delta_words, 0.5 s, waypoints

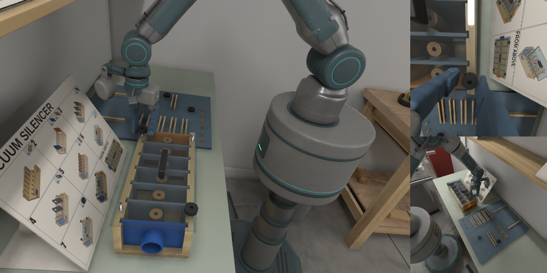R -141 491 689, 0 100 0, -97 0 25, 38. Base. Camera 621, 8 58 81, 99 -14 0

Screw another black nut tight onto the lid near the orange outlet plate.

R right 7 down 1 near 18 ccw 69 B500500500
